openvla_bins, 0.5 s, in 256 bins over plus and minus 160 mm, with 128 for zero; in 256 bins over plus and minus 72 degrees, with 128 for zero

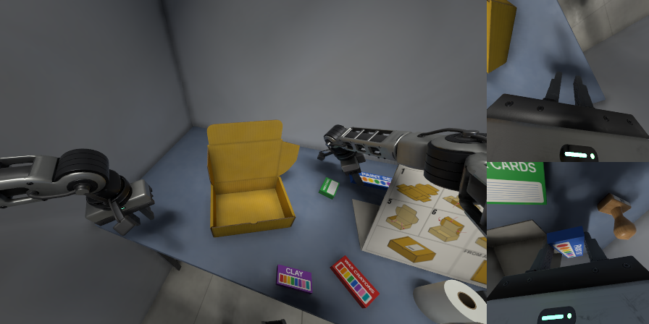R 441 55 624, 63 67 40, 29 -67 68, 56. L -266 149 432, -1 63 77, -89 35 -30, 24. Base. Head -4 45. Camera 543, 0 -71 -70

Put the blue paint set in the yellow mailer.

111 131 114 128 123 123 108 128 128 128 128 128 128 56 128 128 128 128 128
